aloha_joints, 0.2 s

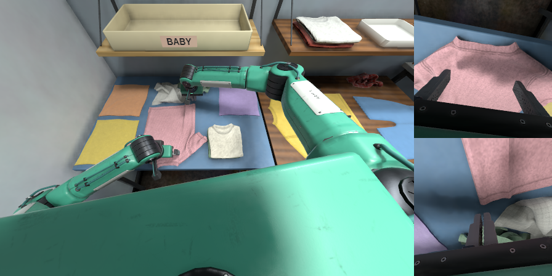R joints 77 15 -96 72 62 -71 74, 729 -48 61, 33 -7 -94, 18 98 -1, 4. L joints 29 39 -61 134 27 -98 61, 413 131 51, 34 -6 -94, 18 98 0, 110. Torso joints 631. Base. Camera 121 -11 645, 49 -9 -87, -18 -98 0
[0.502, 0.676, -1.064, 2.331, 0.473, -1.704, 1.063, 1.00, 1.351, 0.255, -1.679, 1.248, 1.077, -1.246, 1.299, 0.04, 0.631, 0.000, 0.000, 0.000]

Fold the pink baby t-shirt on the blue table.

[0.541, 0.599, -1.078, 2.301, 0.476, -1.757, 1.076, 0.92, 1.344, 0.251, -1.681, 1.241, 1.073, -1.241, 1.299, 0.29, 0.632, 0.000, 0.000, 0.000]
